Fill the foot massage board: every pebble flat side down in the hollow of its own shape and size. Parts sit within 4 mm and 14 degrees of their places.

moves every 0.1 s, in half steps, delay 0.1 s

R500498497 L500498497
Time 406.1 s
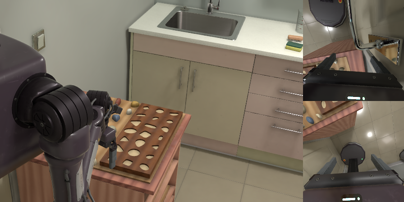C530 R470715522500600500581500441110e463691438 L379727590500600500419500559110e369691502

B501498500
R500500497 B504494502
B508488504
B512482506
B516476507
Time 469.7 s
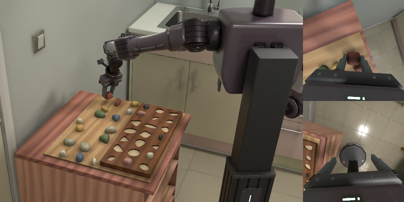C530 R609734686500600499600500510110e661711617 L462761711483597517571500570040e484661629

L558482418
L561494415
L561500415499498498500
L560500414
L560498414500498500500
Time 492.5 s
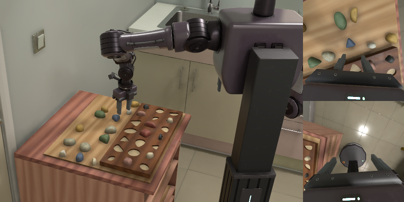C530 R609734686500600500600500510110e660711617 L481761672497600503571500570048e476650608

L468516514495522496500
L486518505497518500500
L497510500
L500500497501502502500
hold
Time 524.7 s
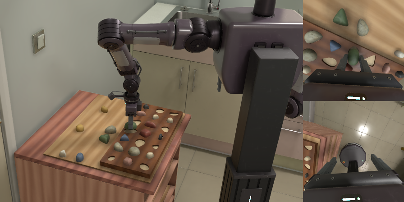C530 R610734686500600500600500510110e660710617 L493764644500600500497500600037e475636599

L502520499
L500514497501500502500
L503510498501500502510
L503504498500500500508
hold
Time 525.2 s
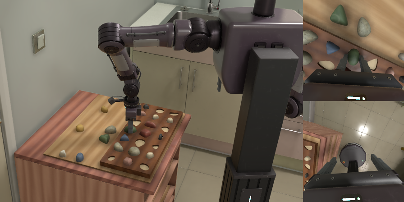C530 R609734686500600500600500510110e660710617 L493768644500600500496500600037e475640600

hold
hold
hold
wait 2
L502484499
L497470500
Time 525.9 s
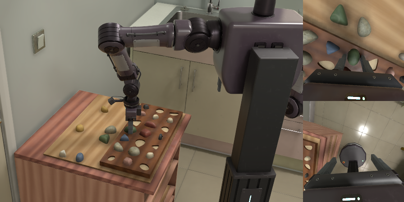C530 R609734686500600500600500510110e660710617 L493768644500600500496500600045e475641600

L481466502500492500500
L462468506500484500508
L438478515500476500500
L426494519500470500500
L431506515500468500500
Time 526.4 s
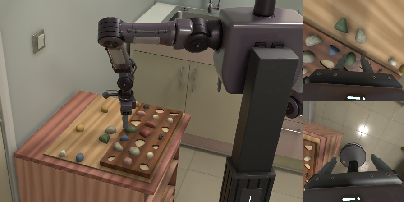C530 R610734686500600500600500510110e660710617 L482761647500600500482500598052e475635599

L446510511501468502500
L469514506501476502500
L488516501500486500500
L499508498500492500500
hold
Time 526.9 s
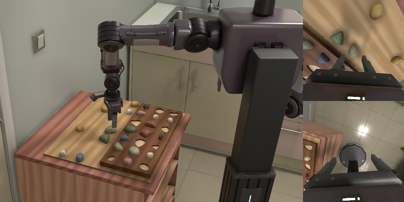C530 R609734686500600500600500510110e660710617 L471765650500600500462500592053e475639600

hold
hold
L502514499
L502526499
L503528498
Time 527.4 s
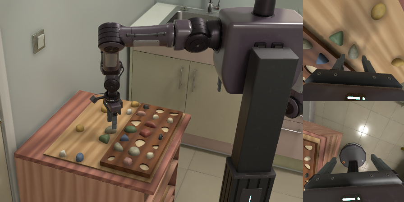C530 R610734686500600500600500510110e660710617 L471768650500600500460500592053e475641601

L502522499
L502516499
L502510499500500500480
L502504499
L502502499
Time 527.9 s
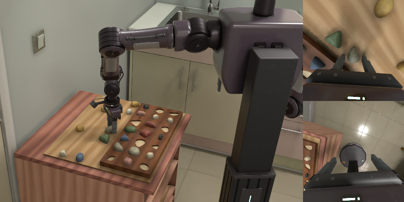C530 R609734686500600500600500510110e660710617 L471773650500600500460500592053e476645602

hold
hold
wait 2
L502498499501500502494
hold
hold
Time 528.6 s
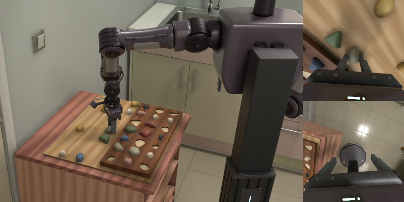C530 R609734686500600500600500510110e660710617 L471773650500600500460500592038e476645602

L503482498
L505466496500498500500
L511450491500490500500
L525442481500480500500
L545450463500466500500
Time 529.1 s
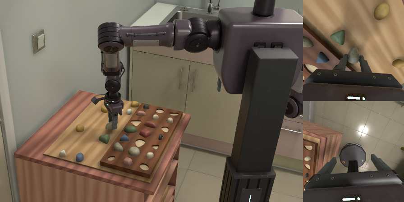C530 R609734686500600500600500510110e661710617 L474763648500600500453499588038e475636599

L564464449500456500500e503456475
L573480444500450500500
L575492443502446499500
L577500439499444498500
L575500443499446498500
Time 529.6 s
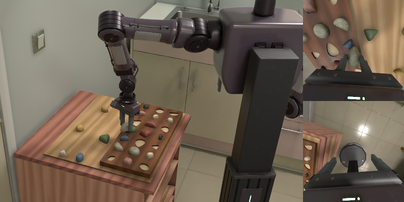C530 R610734686500600500600500510110e660710617 L490759634499600501421499561038e476628594

L565502450499450498500
L552504460500456500500
L535510473500468500500
L519514485500478500500
L508510494
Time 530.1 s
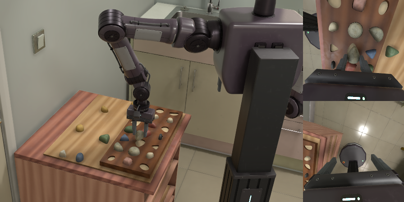C530 R610734686500600500600500510110e660710617 L504761624500600500403500526038e476627594

hold
L502498496500500500500
hold
L503500498
L502510499
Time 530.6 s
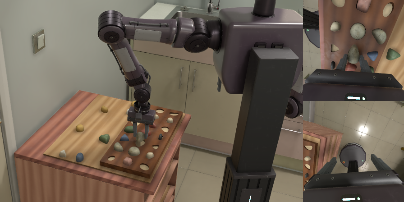C530 R610734686500600500600500510110e660710617 L504762623500600500403500523038e476628594

L502520499
L502524499
L502520499
L502514499
L502510499500500500510
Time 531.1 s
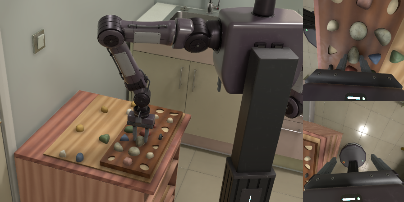C530 R609734686500600500600500510110e660710617 L504768623500600500403500523038e475633596

L502504499500500500508
hold
hold
hold
hold
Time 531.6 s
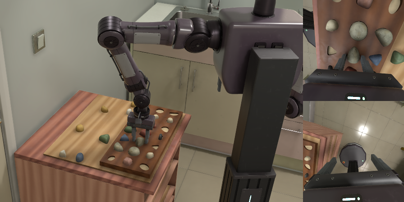C530 R610734686500600500600500510110e660710617 L504768623500600500403500523046e475634596

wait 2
L502482499
L497466500
L475464504
L449470509500498500512
L417482513500496500500
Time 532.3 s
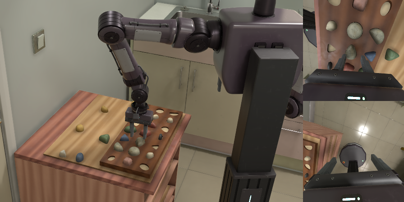C530 R610734686500600500600500510110e660710617 L500762624500600500403500523046e476629595

L399494517500494500500
L393500519500492500500
L396500519501492502500
L411502515501494502500
L430508514500494500500
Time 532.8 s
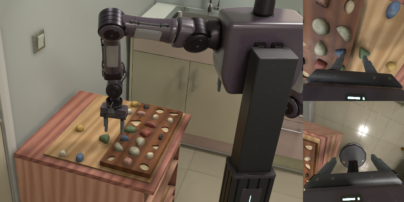C530 R609734686500600500600500510110e660710617 L473761630500600500401500516058e476625593

L456514508
L480518503501498502500
L494512499
hold
hold
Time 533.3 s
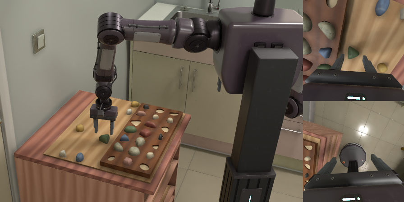C530 R609734686500600500600500510110e660710617 L464765632500600500401500514058e476630595

L503498498500500500500
L502500499
L502512499
L502524499
L503528498
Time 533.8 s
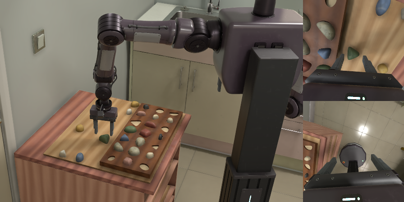C530 R610734686500600500600500510110e660710617 L464768632500600500401500514058e475632596

L502524499
L503516498
L502508499500500500480
L503504498
L502502499
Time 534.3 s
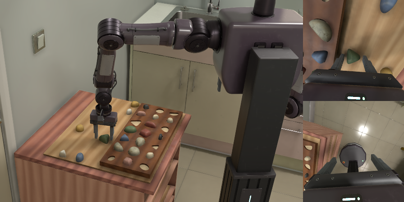C530 R609734686500600500600500510110e660710617 L464773632500600500401500514058e475636598

hold
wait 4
L502498499500500500494
hold
hold
L503482498
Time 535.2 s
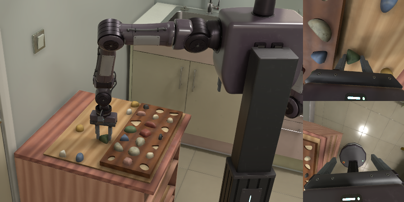C530 R610734686500600500600500510110e660710617 L464773632500600500401500514043e475637598

L504466499
L512448509501502502500
L526440521500506500500
L546450540500512500500
L563466555500514500500
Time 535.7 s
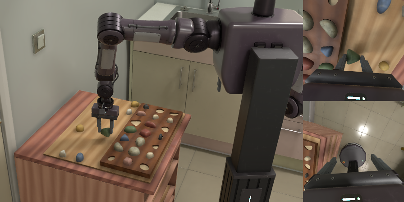C530 R609734686500600500600500510110e660710617 L468762635500600500401500517043e476628595

L571484564500516500500
L574494567500518500500
L574498567500518500500
L571498564500516500500
L564500554500516500500
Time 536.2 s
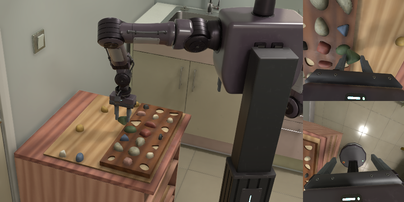C530 R609734686500600500600500510110e660710617 L487759653500600500405500533043e475639601

L552504545500514500500
L535510529500510500500
L518514514500506500500
L507510502
hold
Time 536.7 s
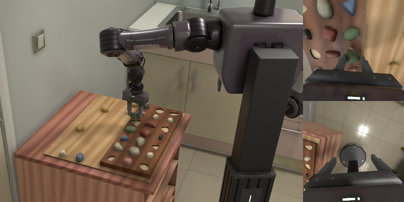C530 R610734686500600500600500510110e660710617 L497761662500600500409500542043e476647606

hold
L503496498
L503498498
L502510499
L502522499
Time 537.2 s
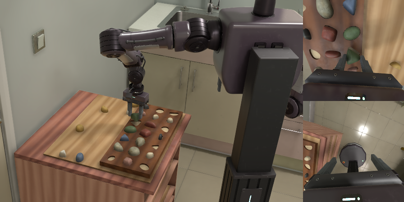C530 R610734686500600500600500510110e661710617 L497762662500600500409500542043e476648606

L502524499
L502520499
L502512499
L504508499501502502510
L503504498501500502508
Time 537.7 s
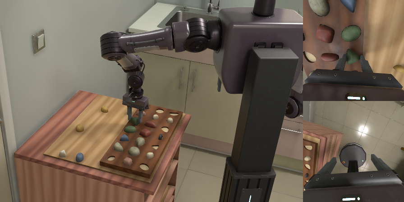C530 R609734686500600500600500510110e660710617 L497768662500600500409500542043e477651607

hold
L500496500500500500500
hold
L502498499
hold
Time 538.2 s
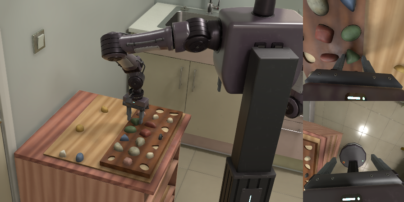C530 R609734686500600500600500510110e660710617 L497768662500600500409500542051e477652608

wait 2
L502484499
L503468500
L499460511500502500500
L494460525500506500484
L486472551500508500500
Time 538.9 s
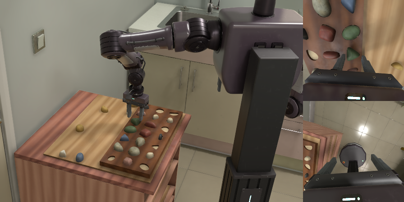C530 R609734686500600500600500510110e661710617 L497763663500600500410500543051e476649607

L478490577500510500500e509532548
L476500587500512500500
L476500587500512500500
L481508567501510502500
L489514549501510502500
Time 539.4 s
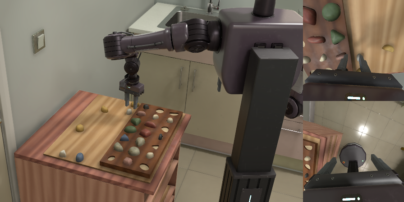C530 R609734686500600499600500510110e660711617 L490760685501600500415501552035e480658621

L495518524
L499520506501504502500
hold
L500502497
hold
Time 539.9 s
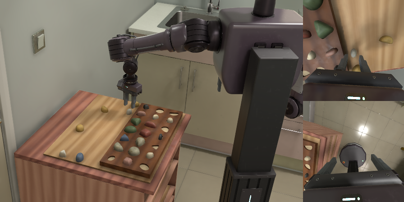C530 R610734686500600500600500510110e661711617 L489765690500600500417500556035e482661624

hold
L503512498
L503526498
L503528498
L502522499
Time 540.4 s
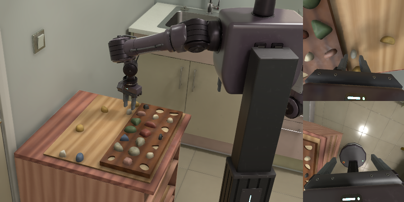C530 R610734686500600500600500510110e661711617 L489768690500600500417500556035e483663625

L502516499
L503510498500500500482
L503504498
L502502499
L502500499
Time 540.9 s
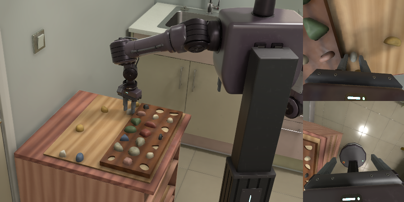C530 R609734686500600500600500510110e660711617 L489773690500600500417500556025e485665626

hold
hold
L502498499500500500495
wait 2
L502482499
L501464494
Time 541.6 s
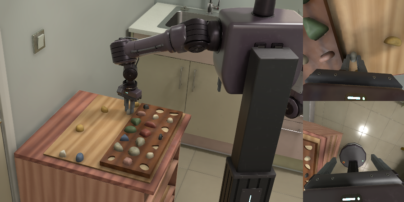C530 R609734686500600500600500510110e660711617 L489772690500600500417500556021e485665626

L499446478
L498438458
L494450429500502500500
L490472404
L489488393
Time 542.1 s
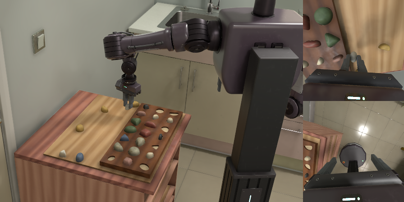C530 R610734686500600500600500510110e660711617 L488760678499600500418499557021e479656616

L489494390
L490498392500502500500
L490498394
L489498393
L487498391499502498500
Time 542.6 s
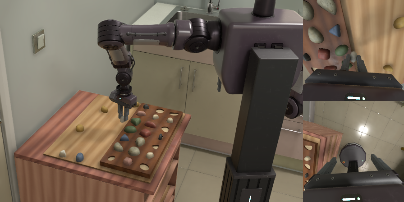C530 R610734686500600500600500510110e660711617 L483759646499600500418499557021e475633597

L487500391
L487500391500502500500e511448474
L489498393e512454476
L489498393
L489498390500502500500
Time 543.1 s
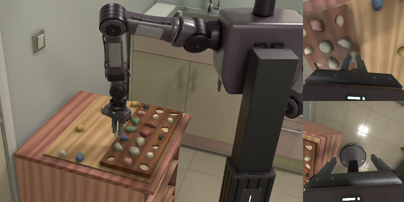C530 R609734686500600500600500510110e660711617 L479759616500600500419500558021e478618590

L490498394
L489502407
L491506426
L495510451
L499514473
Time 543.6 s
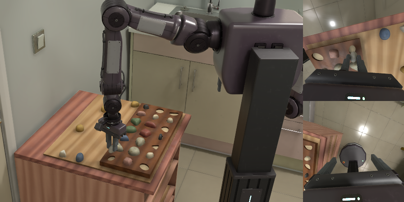C530 R610734686500600500600500510110e660711617 L475760595500600500419500559021e479615590

hold
L502502496
hold
hold
L502510499
L503522500
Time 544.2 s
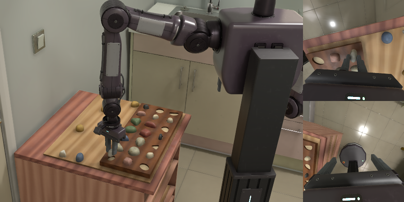C530 R610734686500600500600500510110e660711617 L475762593500600500419500559021e478618591

L503524500
L502520499
L502514499
L502508499501500502510
L503502498501500502508
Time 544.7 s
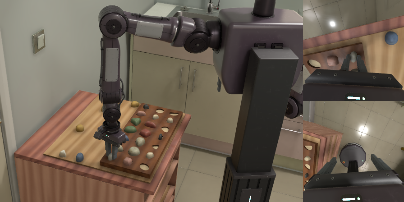C530 R609734686500600500600500510110e660711617 L475768593500600500419500559021e477623592

hold
hold
hold
hold
hold
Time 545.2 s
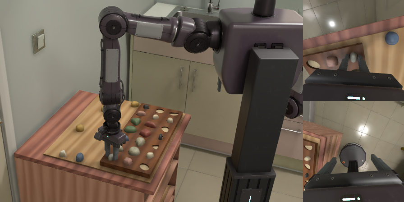C530 R609734686500600500600500510110e660711617 L475768593500600500419500559029e477623592

hold
L502484499
L497472500500498500500
L480466500500494500500
L457468503500488500515
L431480505500478500500
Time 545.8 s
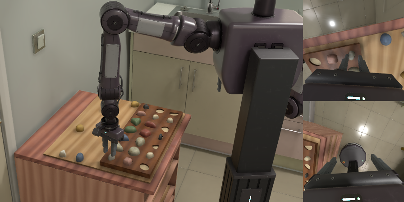C530 R610734686500600500600500510110e660711617 L472762594500600500418500557029e478618591

L416494506500472500500
L410500508502470499500
L413502508500468500500
L428504505500470500500
L444508503500472500500
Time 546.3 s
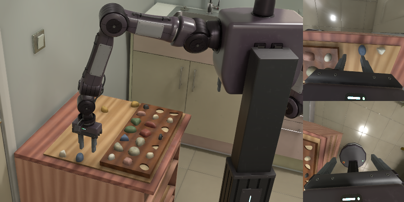C530 R609734686500600500600500510110e660711617 L449762596500600500405500532044e478620591

L466514501500480500500
L486518501498488501500
L497510500500494503500
L502502499501498502500
hold
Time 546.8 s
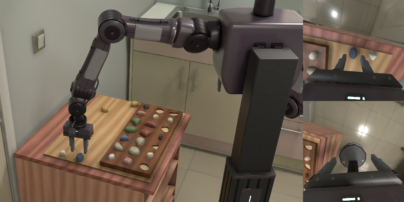C530 R609734686500600500600500510110e660711617 L442765597500600500402500519044e476626592

hold
L502512499
L502524499
L502528499
L502524499
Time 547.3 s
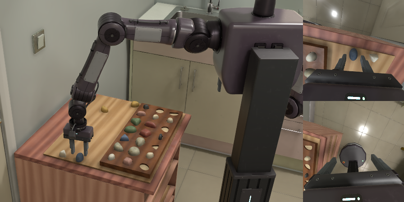C530 R609734686500600500600500510110e660711617 L442770597500600500402500519044e476631594

L503516498
L503508498500500500480
L500504497
L502502499
hold
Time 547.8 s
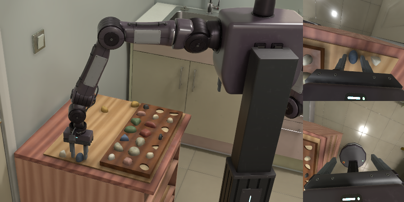C530 R610734686500600500600500510110e660711617 L442773597500600500402500519036e476633595

hold
hold
L504498499500500500494
hold
L502498499
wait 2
L503484498
